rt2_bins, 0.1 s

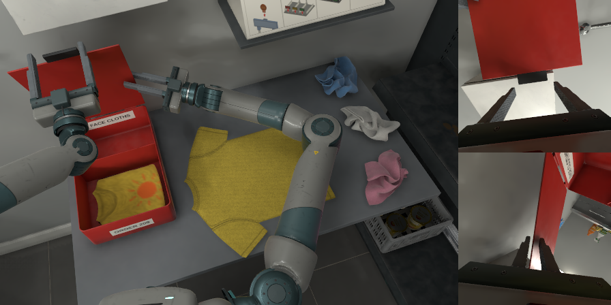R 804 -198 309, 63 76 17, -70 65 -31, 24. L 723 -56 540, 95 -20 22, 20 98 0, 103. Base. Camera -69 -107 1126, 50 -22 -83, -48 -87 -6

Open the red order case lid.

0 131 127 129 127 132 128 207 120 130 126 130 141 128 50 128 128 128
